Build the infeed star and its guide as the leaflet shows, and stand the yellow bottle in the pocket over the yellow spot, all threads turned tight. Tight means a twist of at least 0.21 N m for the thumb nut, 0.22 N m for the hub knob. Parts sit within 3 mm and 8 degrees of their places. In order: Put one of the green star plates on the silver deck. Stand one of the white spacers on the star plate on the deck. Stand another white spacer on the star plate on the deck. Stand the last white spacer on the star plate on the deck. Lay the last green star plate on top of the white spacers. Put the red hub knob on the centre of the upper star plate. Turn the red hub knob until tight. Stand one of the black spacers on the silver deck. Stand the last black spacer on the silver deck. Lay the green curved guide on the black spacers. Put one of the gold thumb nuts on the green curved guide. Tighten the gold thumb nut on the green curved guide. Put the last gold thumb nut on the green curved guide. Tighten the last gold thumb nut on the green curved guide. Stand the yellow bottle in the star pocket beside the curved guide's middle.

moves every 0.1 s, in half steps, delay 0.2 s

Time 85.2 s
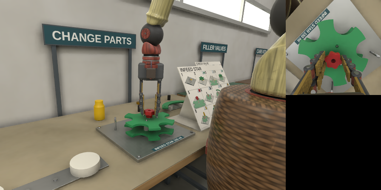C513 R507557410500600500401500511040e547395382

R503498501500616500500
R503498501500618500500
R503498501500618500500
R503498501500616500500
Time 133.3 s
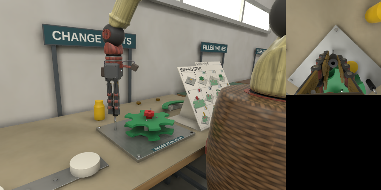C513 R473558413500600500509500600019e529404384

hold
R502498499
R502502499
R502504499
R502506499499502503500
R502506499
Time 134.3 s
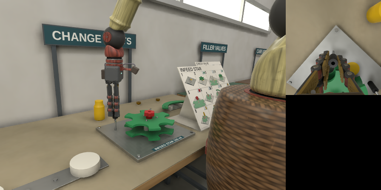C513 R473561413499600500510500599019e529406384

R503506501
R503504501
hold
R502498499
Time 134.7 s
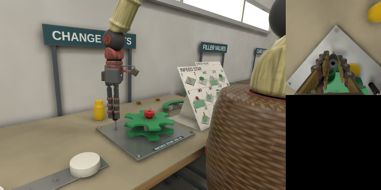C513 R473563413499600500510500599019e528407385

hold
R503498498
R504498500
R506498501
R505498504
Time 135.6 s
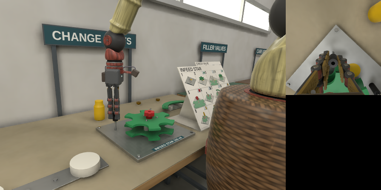C513 R473563413499600500510500599019e527407385

R501496497
R503496498
R504502500
R504506502
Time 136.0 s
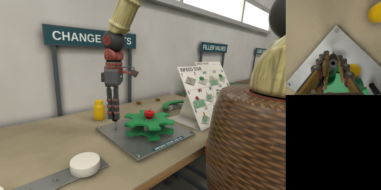C513 R473563413499600500510500599019e527407385

R504510502
R504514502
R501498502
R503498501
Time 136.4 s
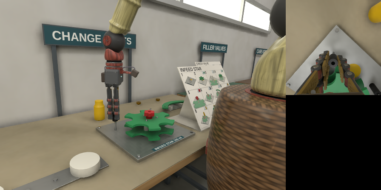C513 R473563413499600500510500599019e527408385

hold
hold
hold
hold
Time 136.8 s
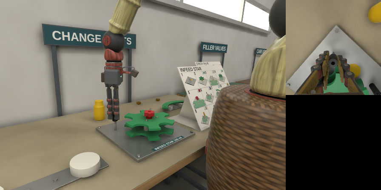C513 R473563413499600500510500599019e527408385

hold
R504496502500498500500
hold
hold
R503498501
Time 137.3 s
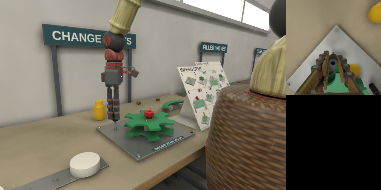C513 R473563413499600500510500600019e527408385

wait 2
R504498502
hold
R501500502
R500500500
hold
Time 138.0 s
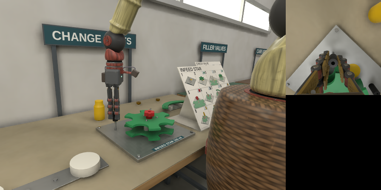C513 R473563413499600500509500600019e527408385

R502500499500500500500
R503500498
R504502500
R504506500
R504512500
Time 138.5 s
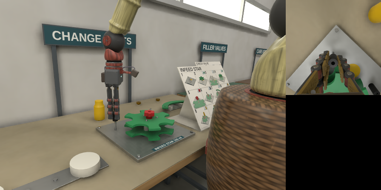C513 R473563413499600500509500600019e527408385

R503516501
R503498501
hold
hold
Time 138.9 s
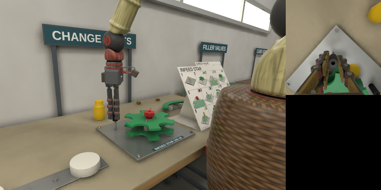C513 R473563413499600500509500600019e527408385

hold
hold
hold
R504496500
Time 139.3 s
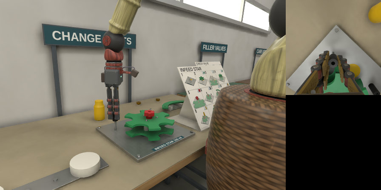C513 R473563413499600500509500600019e527408385

R503496498
hold
hold
hold
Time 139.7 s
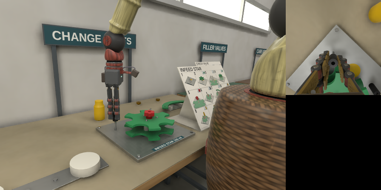C513 R473563413499600500509500600019e527408385

R502498499
hold
R504498500
hold
R504498502
hold
R501500502
hold
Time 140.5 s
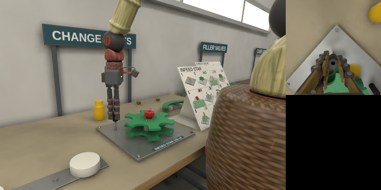C513 R473563413499600500509500600019e527407385

hold
R502502499
R502508499
R503512501
R503498501
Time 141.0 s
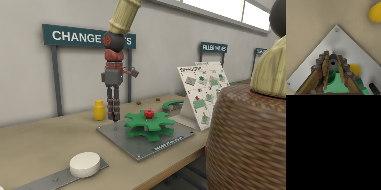C513 R473563413499600500509500600019e527408385

hold
hold
hold
hold
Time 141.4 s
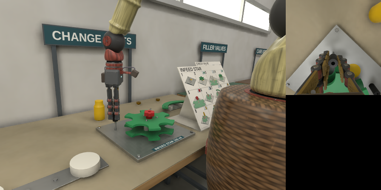C513 R473564413499600500509500600019e527408385

hold
hold
R500496500
hold
R499496503
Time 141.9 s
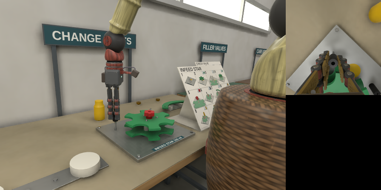C513 R473564413499600500509500600019e527408385

hold
R500498500
hold
R502498499
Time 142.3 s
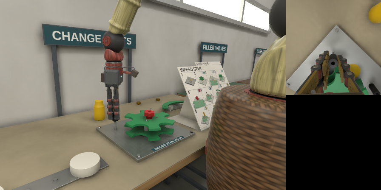C513 R473564413499600500509500600019e527408385

hold
R504496500
R504496502
hold
R499498503
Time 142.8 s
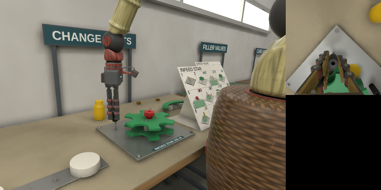C513 R473564413499600500509500600019e527408385

R498498501
R499498498
R501498497
R502498496
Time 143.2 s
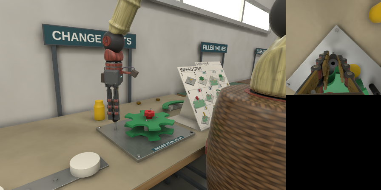C513 R473564413500600500509500600019e527408385

R504496500
R506496501
R505496504
R501498506
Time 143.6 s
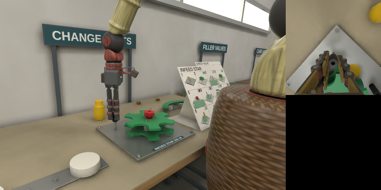C513 R473564413499600500509500600019e527408385

R498498504
R496498500
R499498498
hold
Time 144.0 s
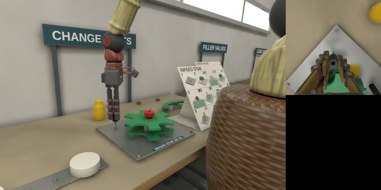C513 R473564413499600500509500600019e527408385

R502496499
R503498501
R503502501
R503506501
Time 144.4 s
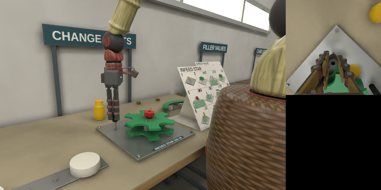C513 R473564413499600500509500600019e526408385

R503508501
R503508501
R503508501
R503508501
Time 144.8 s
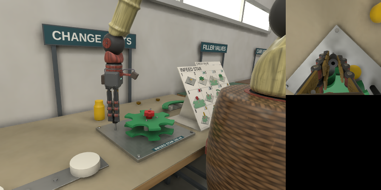C513 R473566413499600500509500600019e526409385

R503508501
R502508499
R500508500
R501508502
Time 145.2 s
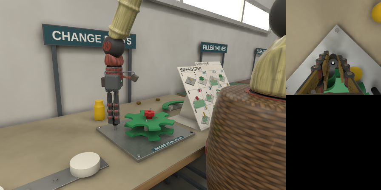C513 R473568413499600500509500600019e525411386

R501508502
R503510501
R502510499
R503508501
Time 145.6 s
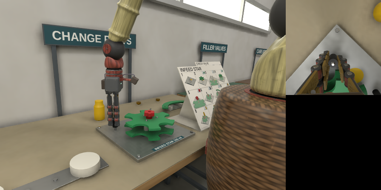C513 R473571413499600500509500600019e524412387

R501508502
R503508501
R502506499
R501502502
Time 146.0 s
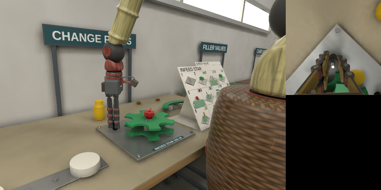C513 R473573413499600500509500600019e523414387

R501502502
R501502502
hold
hold
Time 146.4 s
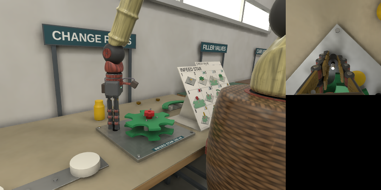C513 R473574413499600500509500600019e522415388

R501498502
hold
hold
hold
R503496501
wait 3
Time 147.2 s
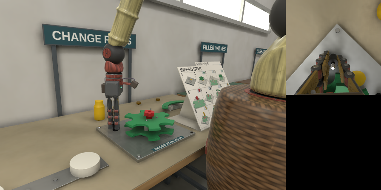C513 R473574413499600500509500600019e522415388

R503496501500500500515
hold
hold
hold
hold
